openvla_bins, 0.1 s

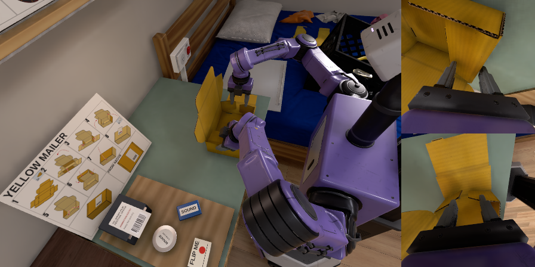R 172 -141 929, 10 59 80, 94 20 -27, 51. L 83 29 821, -31 22 92, -28 91 -31, 53. Base. Camera 751, -10 -59 -80

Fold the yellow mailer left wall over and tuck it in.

128 128 128 128 128 128 143 128 133 132 119 122 132 144 128 128 128
